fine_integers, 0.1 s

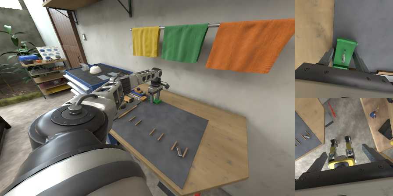R 280 -100 282, 0 0 -100, 0 -100 0, 110. L 487 559 17, 0 0 -100, -98 -21 0, 62. Base. Head 56 32. Camera 90 74 430, 47 70 -54, 83 -56 0
27995,-10027,28170,31413,-8,2,11000,48729,55923,1724,-24390,19794,3,6193,0,0,0,9767,5658

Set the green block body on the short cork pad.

27993,-10023,28172,31411,-6,3,11000,48715,55941,1750,-24305,19899,3,4193,2,0,0,9765,5659
